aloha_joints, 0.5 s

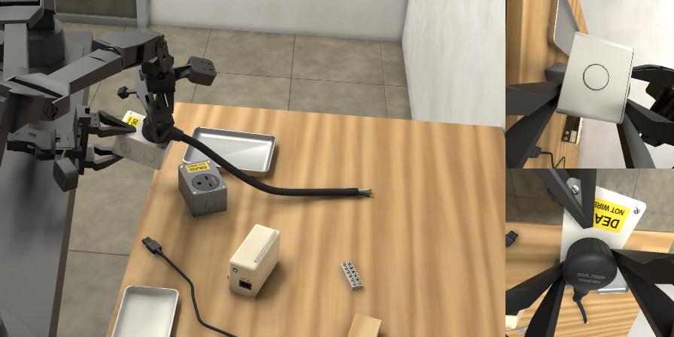R joints 56 29 68 4 73 45, 346 -20 155, 4 18 -98, -18 97 18, 54. L joints 87 49 73 -80 90 22, 291 -18 121, 98 15 -15, 18 -16 97, 55. Camera 379 -1346 1035, 9 80 -59, 100 -9 4
[1.510, 0.854, 1.280, -1.393, 1.566, 0.381, 0.83, 0.978, 0.514, 1.181, 0.074, 1.270, 0.788, 0.82]

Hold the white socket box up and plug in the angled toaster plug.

[1.511, 0.858, 1.272, -1.397, 1.571, 0.377, 1.00, 0.978, 0.514, 1.181, 0.076, 1.274, 0.788, 0.67]
